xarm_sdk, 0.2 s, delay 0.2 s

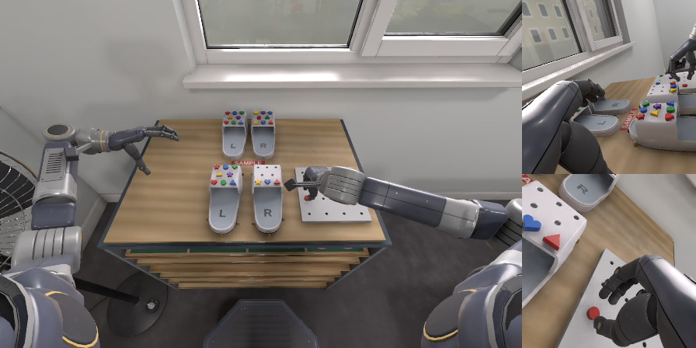R 469 -153 67, 2 1 -100, 100 0 2, 22, tips 15 28 125, 23 65 125, 6 66 126, -10 40 66, -21 39 60. L 543 297 157, -8 -65 -76, -52 68 -53, 96, tips 15 23 117, 21 -116 118, 4 -117 119, -12 -117 115, -28 -114 95. Base. Head 0 52. Camera 109 0 622, 61 0 -79, 0 -100 0
right.set_servo_cartesian([468.6, -153.2, 67.0, 179.0, -0.3, 90.1])
right.set_gripper_position(194)
right.move_thumb(14.9, 28.3, 124.6)
right.move_index(23.5, 65.0, 125.4)
right.move_middle(6.2, 65.6, 125.5)
right.move_ring(-9.9, 39.8, 66.1)
right.move_little(-21.1, 39.4, 59.7)
left.set_servo_cartesian([543.0, 297.5, 156.6, -145.3, -22.9, -157.6])
left.set_gripper_position(850)
left.move_thumb(15.2, 23.1, 117.3)
left.move_index(21.4, -115.9, 118.0)
left.move_middle(4.0, -116.9, 119.5)
left.move_ring(-12.2, -117.0, 115.4)
left.move_little(-27.7, -114.1, 95.0)
base.move(0.0, 0.0, 0.0)
head.move(-0.1, 51.9)

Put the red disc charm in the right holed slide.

right.set_servo_cartesian([467.7, -152.5, 47.1, 179.6, 0.2, 90.1])
right.set_gripper_position(193)
right.move_thumb(15.4, 28.6, 124.5)
right.move_index(23.5, 64.9, 125.4)
right.move_middle(6.1, 65.4, 125.5)
right.move_little(-20.9, 39.5, 59.9)
left.set_servo_cartesian([542.9, 297.3, 156.4, -145.3, -22.9, -157.6])
left.set_gripper_position(847)
left.move_thumb(15.1, 23.0, 117.4)
left.move_index(21.4, -116.6, 117.3)
left.move_middle(4.1, -116.9, 119.4)
left.move_ring(-12.2, -117.2, 115.3)
left.move_little(-27.7, -113.9, 94.7)
base.move(0.0, -0.1, 0.0)
